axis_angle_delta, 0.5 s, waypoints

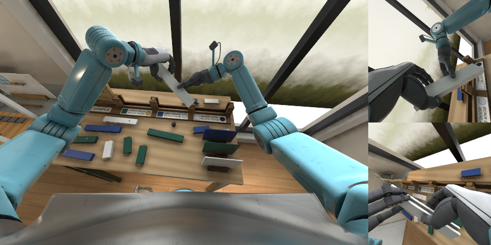R 520 20 293, -48 87 -13, 63 25 -73, 14, tips 15 32 124, 23 60 125, 7 60 125. L 541 73 339, 34 -11 -93, -60 74 -30, 37, tips 17 -20 124, 22 -73 126, 6 -71 125. Base. Head 0 56. Camera 113 0 634, 56 0 -83, 0 -100 0

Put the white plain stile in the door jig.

right position: 0.1 -0.4 -0.1; rotation: -0.72 -0.69 0.00 1.4; gripper: 0.0; thumb: 0.2 2.0 -0.7; index: -0.1 -1.0 -0.4; middle: -0.1 -0.9 -0.5
left position: -1.7 1.0 4.5; gripper: 4.8; thumb: -0.1 0.6 0.0; index: 0.1 -0.5 0.0; middle: 0.0 -0.8 0.0
